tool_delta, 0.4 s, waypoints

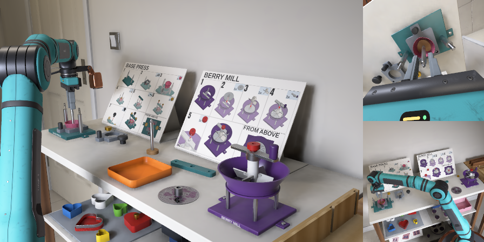R -461 329 1521, 0 100 0, -51 0 86, 24. Camera 444, -1 26 97, 100 2 0

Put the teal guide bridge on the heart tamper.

R500500480500500500500
